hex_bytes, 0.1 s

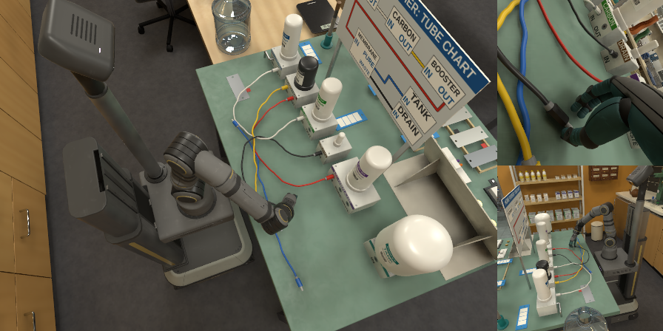R 140 1029 304, 14 99 -4, 49 -4 87, 24, tips 13 21 105, 20 57 105, 6 58 105. Base. Camera 1043, 0 91 41, 100 0 0

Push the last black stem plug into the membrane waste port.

800800800800800800B47800800800800800800800800800800800800
